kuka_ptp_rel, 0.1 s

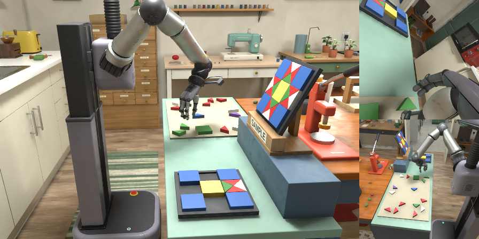R joints 146 32 14 118 -60 -82 173, 354 -269 890, -2 -1 -100, -67 -75 2, 36, tips 13 15 105, 20 63 106, 5 64 105, -8 34 56. Torso joints 702. Base. Camera 251 -1303 1269, 6 93 -36, 100 -6 0

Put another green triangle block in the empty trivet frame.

PTP_REL {A1 -1.01, A2 -6.40, A3 -2.17, A4 0.10, A5 7.04, A6 5.00, A7 0.00}
GRIP(35.8)
